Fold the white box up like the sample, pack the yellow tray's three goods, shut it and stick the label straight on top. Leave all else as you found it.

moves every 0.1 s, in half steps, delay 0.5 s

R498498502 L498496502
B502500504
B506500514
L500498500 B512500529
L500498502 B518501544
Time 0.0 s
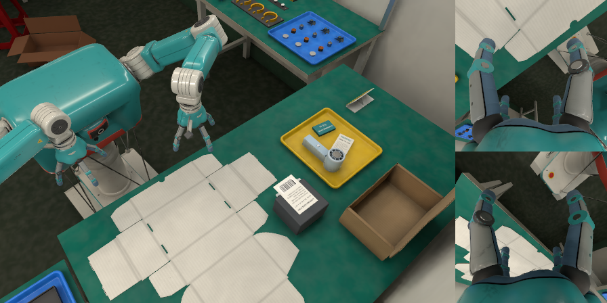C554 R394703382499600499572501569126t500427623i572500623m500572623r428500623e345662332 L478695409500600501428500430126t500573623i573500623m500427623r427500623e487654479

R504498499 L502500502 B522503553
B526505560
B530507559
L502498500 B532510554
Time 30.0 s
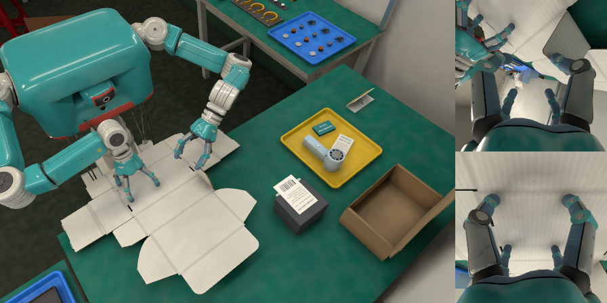C554 R428731385514597481598484491119t500434623i565500623m500566624r436500624e361686357 L477698393451563440562574526080t500547623i546500624m500454623r454500623e511695489

Rt500503500i501500499r501500500 L500498500e503494504
R501514496502500500500 L498504512500500502500
R501512496504500501500 L493512530503500504500
R501512496509500505500 L485528557505500507500
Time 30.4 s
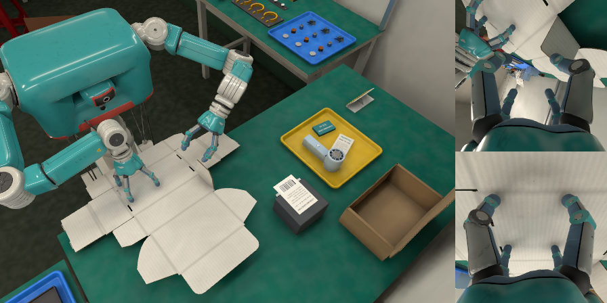C554 R428731385515597481598483491118t500435623i565500624m500566624r436500624e361686357 L479696395450562439562575525079t500546623i546500624m500454623r454500623e512695491

R501512496511500508500t500502501i501500500r500500501 L479542582508500511500
R501512496514500510500 L474550601510502515500
R501512496516500510500 L473552608510502515500
R501512496516500510500r499500500 L471554610510500515500
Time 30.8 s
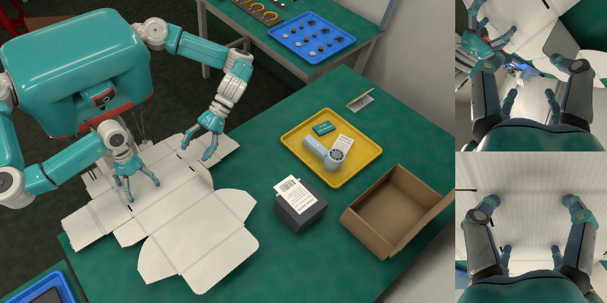C554 R428731385514597482598484491118t500435623i566500623m500566624r435500623e361686357 L479698398449562440561575526079t500546623i546500624m500454623r454500623e512695494

R501512496516500510500t500501501i501500500 L471554610508500513500
R500512498513500506500 L471556598508502513500e472506606
R500512498509500503500r498500500 L472560579508502513500
R498512498504500501500 L470560539
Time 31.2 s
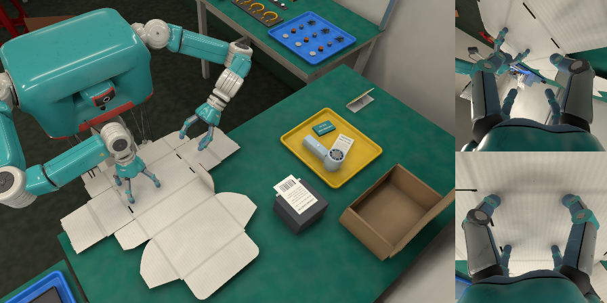C554 R428731385506599491599493489118t500435623i566500623m500566624r435500624e362687357 L473708418443561444554578531079t500546623i546500624m500454623r454500623e512700515

L465556499501502504500
Rr498500499 L463528473
Rt500500501i499500500m500499499 L465492469
Rt500500501 L472460476504500497500
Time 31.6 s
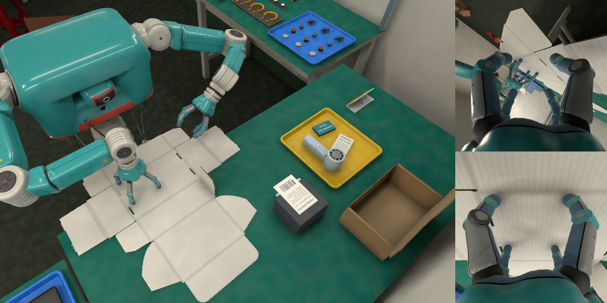C554 R429731385500600499599500489118t500435623i567500623m500566624r435500624e363687358 L466720439438558448546581536079t500546623i546500624m500454623r454500623e506703537

Rt500499500 L477438483505500495500
Rt500500499 L474434480505500493500
Rm500499501 L463440471507500491500
L452454463507500491500
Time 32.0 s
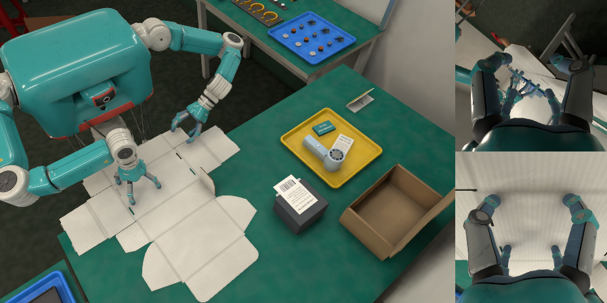C554 R429731385499600499599500489118t500435624i567500623m500567623r434500623e363687358 L459727437436557449545582535079t500546623i546500624m500454623r454500623e505708534

Rt500499500 L447468458507500491500
L442488457507500493500t500497499
L442504455507500493500
Ri500500501 L447522458505500493500
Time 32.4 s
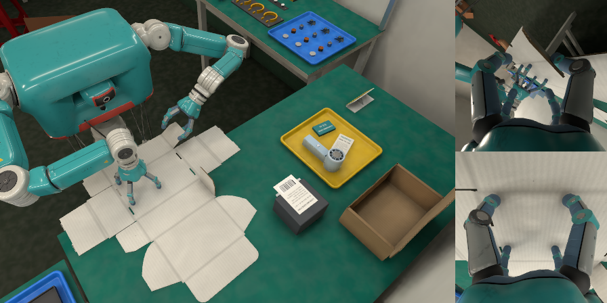C554 R429731385499600499599501489118t500435623i566500623m500566622r434500623e363687358 L453714432439563451549578539081t500548623i546500624m500454623r454500623e510702522

L454536463503500495500
L463546471t500498500
L475550482
L488536490t500499501
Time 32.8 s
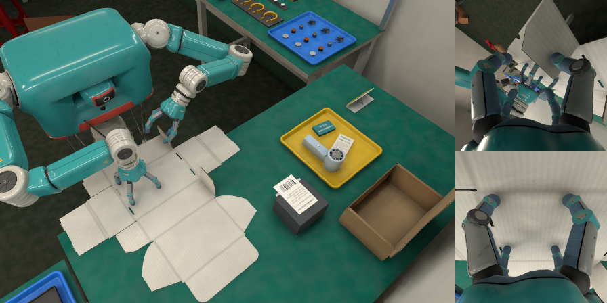C554 R429731385500600499599500489118t500434623i566500623m500566623r434500623e363687358 L441712423443569455553573543080t500547623i546500624m500454623r454500623e511701501

Rr499500501 L495514497t500500501
L505486503t500503501
R498512498 L514460510t500505501
L528440522498500502500t500505501
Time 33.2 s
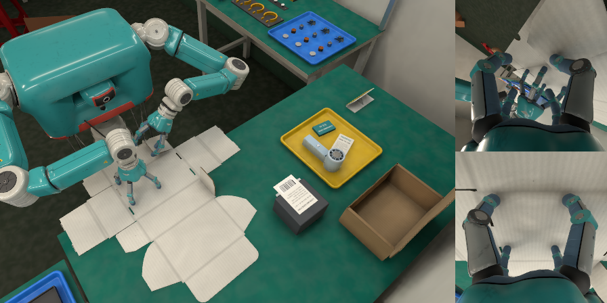C554 R429731385500600499599500489119t500434623i566500623m500566623r434500623e363687358 L433721416444570456555571544077t500545622i546500624m500454623r454500623e507707491

L542434534497500505500
Ri501500500 L556440544495500507500t500502500
L563452549493500509500t500500499
L556466544493500507500t500499499
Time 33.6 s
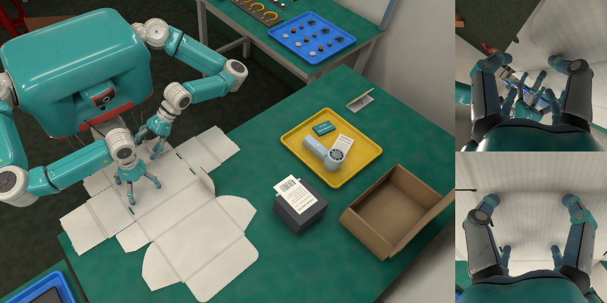C554 R429731385500600499599500489119t500434623i566500624m500566623r434500623e363687358 L434719417445570456555571544077t500544623i546500624m500454623r454500623e508705492

L542476532495500505500
L523486517
Ri501500499r500500499 L509494507
hold
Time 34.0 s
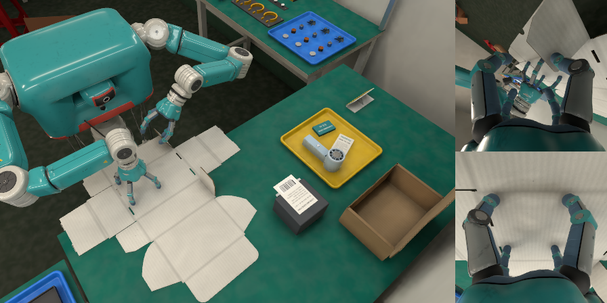C554 R429731385500600499599500489119t500434623i566500624m500566623r434500624e363687358 L445707426442566453552575542080t500547624i546500624m500454623r454500623e513698506

hold
Rm500501500 L515504506
L535512515
L565522528
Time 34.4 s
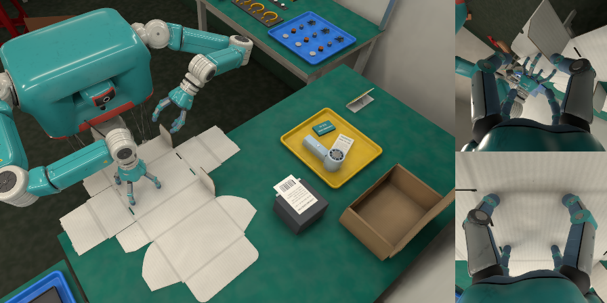C554 R429731385500600499599500489119t500434623i566500623m500566623r434500623e363687358 L451703430440564452550577540079t500546623i546500624m500454623r454500623e513696515

Ri499500501r500500501 L589532538
L605538548
Rt500501501r501500501 L607540550
L607538550
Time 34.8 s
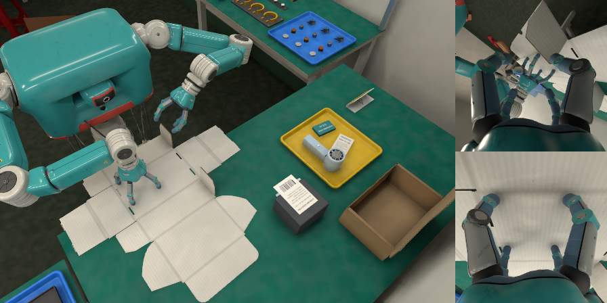C554 R429731385500600499599500489119t500433623i567500623m500566623r433500623e363687358 L454705432440564452550577540079t500546623i546500624m500454623r454500623e513696519

Ri499500500 L605540546500500500500
L578550534498500502500
L545558515
L505554493498500502500
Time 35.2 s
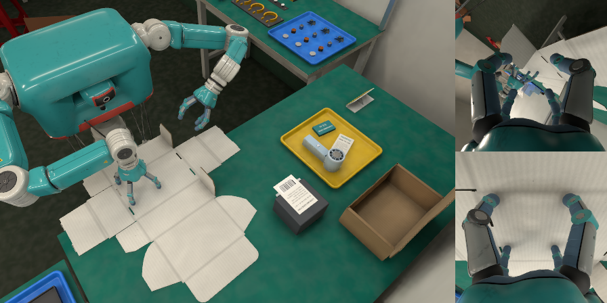C554 R429731385500600499599500489119t500433623i567500623m500566623r433500623e363687358 L475713441440564452550577540079t500546623i546500624m500454623r454500623e508696537

L476538476498500502500
L462504468
L463466470
L470432476
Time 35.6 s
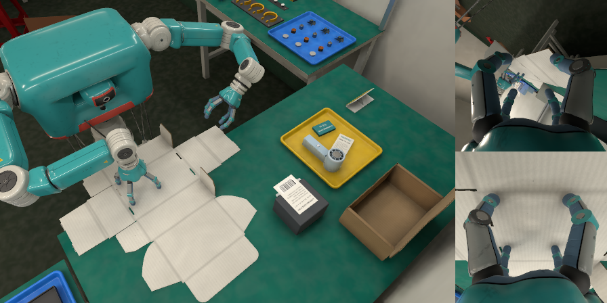C554 R429731385500600499599500489120t500434623i567500623m500566623r433500623e363687358 L492723449439563451549578539079t500546623i546500624m500454623r454500623e504700543

L477408481
L474400480502500498500e526450474
L468402477503500495500
Rm500499500 L458408468
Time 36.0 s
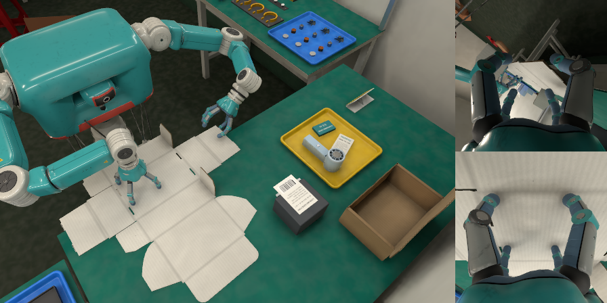C554 R429731385500600499599500489120t500434623i566500623m500566623r434500623e363687358 L486725443439562451548579539079t500547623i546500624m500454623r454500623e505704539

Rt500502500 L451418461502500498500
Ri498500501r502500501 L442428455502502498500t500498500
Rr502500500 L435436448502502498500
L428448445500500502500
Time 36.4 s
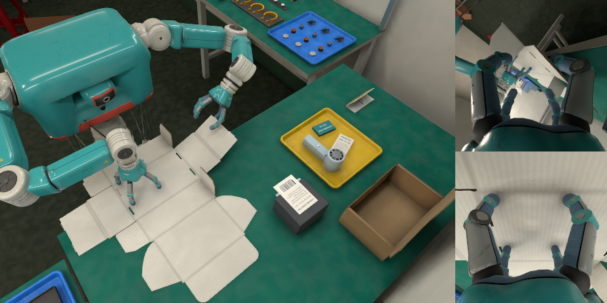C554 R429731385500600499599500489120t500434623i566500623m500566623r434500623e363687358 L480706439440564451550577540080t500547623i546500624m500454623r454500623e510694533

L424458441497500505500t500497501
Rr502500501 L421474440491500509500
L423486437488500514500
L433496446488500516500t500498500
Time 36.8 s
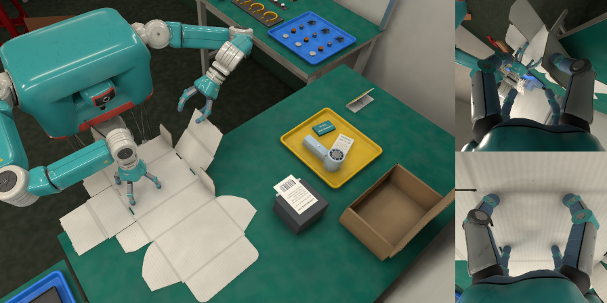C554 R429731385500600499599500489119t500433623i567500623m500566623r433500623e363687358 L469690429441565453551576541080t500548623i546500624m500454623r454500623e515688517

L447502460490500512500
Lt500499499
Rr503500501 L504498501502498498500
L539496530508498489500t500500499
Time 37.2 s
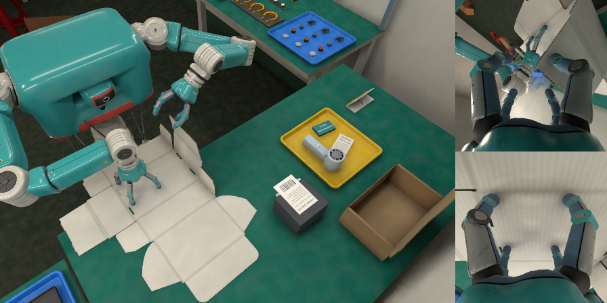C554 R429731385500600499599500489119t500433623i567500623m500566623r433500623e363687358 L452684416437559450546581537079t500546624i546500624m500454623r454500623e514689498

L567496552514500484500
Rt500503501 L579504562510500486500t500501500
L579512562505500493500t500501500e506490590
Ri497500501r503500502 L574518559t500501500e501500593
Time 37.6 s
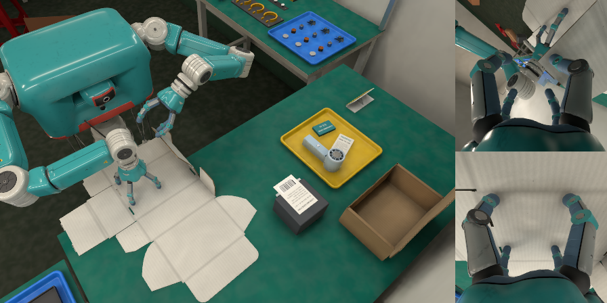C554 R429731385500600499599500489119t500433623i567500623m500566623r433500623e363687358 L446685411435554447542584534077t500545623i546500624m500454623r454500623e513691493

L570520556e493504584
L563510551e491502570
L556496546e491492560
L544480533
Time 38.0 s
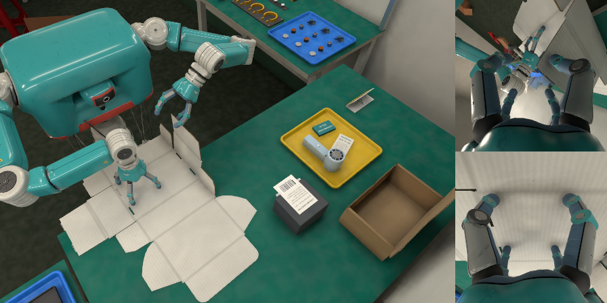C554 R429731385500600499599500489119t500434623i567500623m500566623r433500623e363687358 L462686424440564451550577540078t500545623i546500624m500454623r454500623e515687508

L530468524
Ri497500500 L516476512
Rt500503501 L505490503
hold
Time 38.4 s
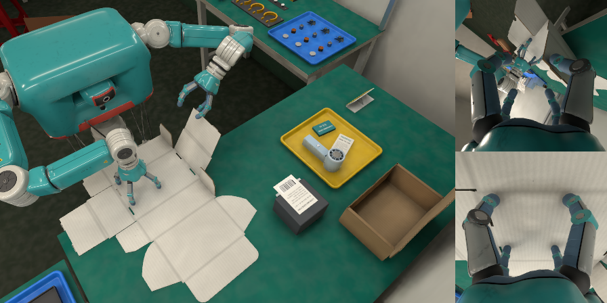C554 R429731385500600499599500489119t500434623i567500623m500566623r434500624e363687358 L475688435440564451550577540079t500546623i546500624m500454623r454500623e514686525

Rr504500500
R498510498 L498496498t500503501i503500500m500497500r497500500
R496502499i496500501 L492486491503500495500
R496488499 L481470483509500491500t500504500i504500499m500496500r496500500
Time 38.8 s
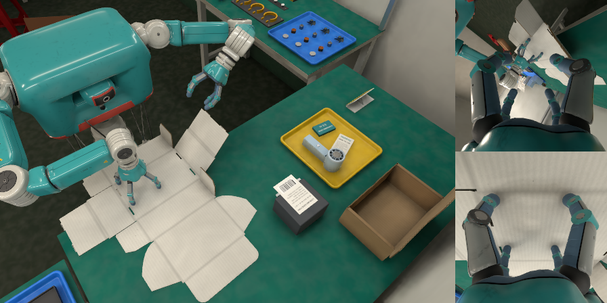C554 R429731385500600499599500489119t500434623i566500623m500566623r434500624e363687358 L479684438440564451550577540079t500546623i546500624m500454623r454500623e513684527

R493466497502498498500i498500501r503500501 L465448471514500484500t500505500i505500500m500495500r495500500e515468417
R493444493501496496500t500503500i497500500m500496500r504500500 L453432461519498479500t500503500i503500500e513460376
R489442480500490488500t500504501i492500502m500491502r508500502 L448446452526488475500t500506500i506500500m500494500r494500500e504442374
R482444462500482478500t500500499i499500500m500498500r501500500 L447470448530478475500t500503500i503500500m500497500r497500500
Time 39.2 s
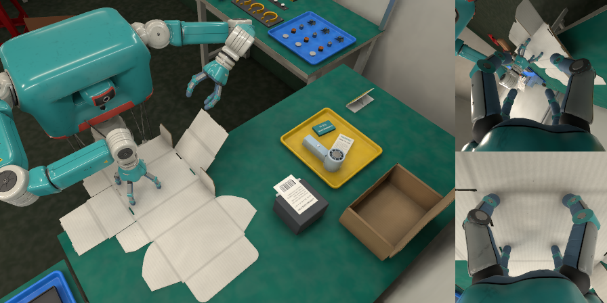C554 R429731385499600499599501489118t500434623i565500623m500566623r434500623e363687358 L479683437441565452551576541083t500548623i548500624m500452623r452500623e514683526

R474454441502470463500t500502499i497500499m500496499r502500499 L451506447535464476500t500507500i507500500m500493500r493500500
R472462424503460453500t500505499m500498499r501500499 L457536448537454478500t500502500i502500500m500498500r498500500
R468468412502454449500t500503499i497500499m500496499r503500499 L459554448537450478500t500507500i508500500m500492500r492500500
R467470410502454447500t500506500i495500500m500495500r504500500 L461558447537448478500t500502500i502500500m500498500r498500500
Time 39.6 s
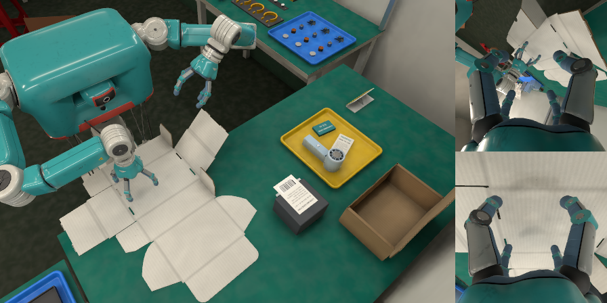C554 R427722382503600500600497493110t500439624i561500624m500562623r440500624e360683356 L471673429453579461559561553093t500553623i553500624m500447623r447500623e516673504

R467470410501454445500t500508500i494500500m500494500r504500500 L461562447537448478500t500507500i508500500m500492500r492500500e454476404
R467470410501454445500t500506500i494500500m500494500r505500500 L464566451535452480500e450474413
R468472412499454445500t500507500i495500500m500494500r505500500 L467576459528462485500i505500499e457492432
R470474416498456450500i495500500m500494500r505500500 L472588466518472489500
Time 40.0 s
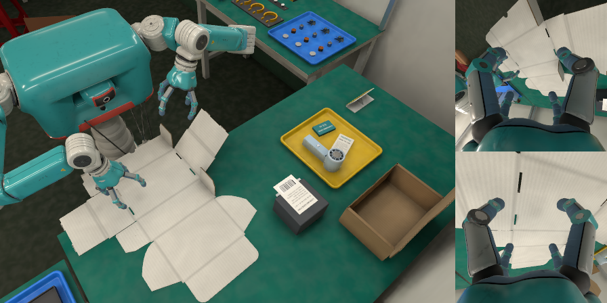C554 R422714367533594507592466519102t500443623i557500623m500558623r443500623e337685349 L462679418478594474546533582104t500559624i558500624m500442623r442500624e511663482

R480478436498466462500t500499500i496500500m500495500r505500500 L478600475509486494500
R487486459500478474500t500499500i497500500r504500500 L481610485504494497500
R493492483500488486500t500501500r503500500 L487606492
Rt500499500i497500500m500497500r502500500 L491590493
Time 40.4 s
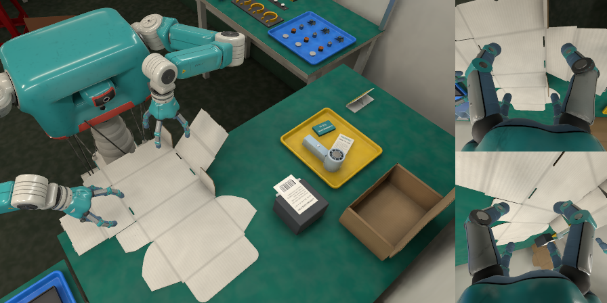C554 R416708348562574526560434545088t500450623i551500623m500551623r448500623e317692350 L455695408497600495517505598118t500565624i566500624m500434623r434500624e501659464

Rt500506500i488500499m500488499r511500499 L493570497
R500498502t500502500i500500501m500500501r501500500 L498554500
Ri503500500r498500500 L500538502
Rm500506500 L498524502498500500500
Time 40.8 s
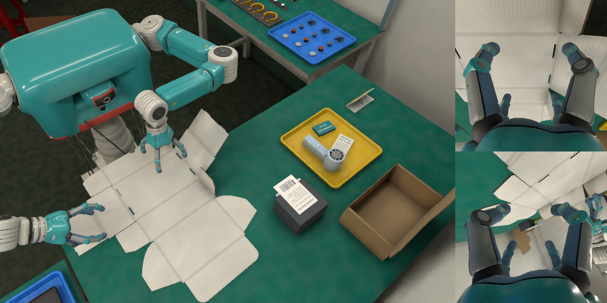C554 R413705339571560538536423553082t500451623i547500623m500547623r453500623e316697352 L451717404500600500510500599119t500566624i566500623m500434623r434500624e498670457

L498514502493500497500
Ri501500500 L498512502491500491500r501500500
L499514504486500490500
L499514504484500488500
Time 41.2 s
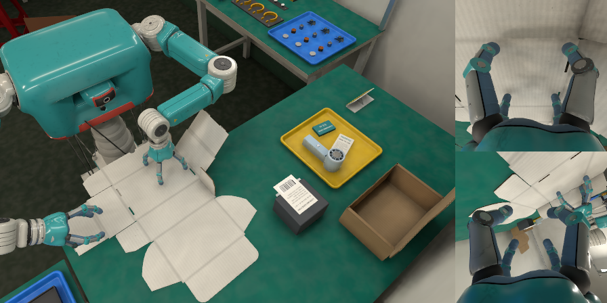C554 R413705338571560538536424554076t500454623i544500623m500544623r456500623e316697352 L451730403500600500510500599119t500566624i566500623m500434623r434500624e498677457

L499514504484500486500t500499500r501500500
L498514502484500488500
L500514502489500492500i499500501
L500514500493500495500
